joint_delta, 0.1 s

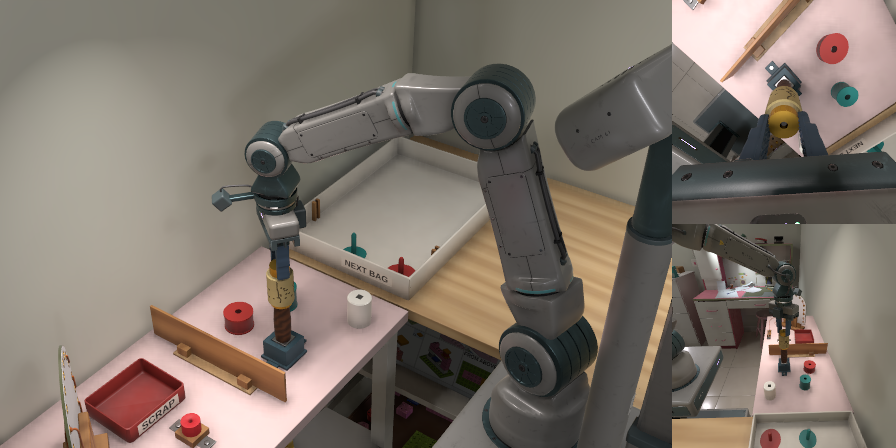R joints 12 16 26 104 -8 63 145, 509 76 206, -1 0 -100, 79 -61 0, 31. Torso joints 430. Camera -249 966 1108, 48 -66 -58, -81 -58 -1

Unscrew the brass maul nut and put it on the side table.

R508502509499499501442469
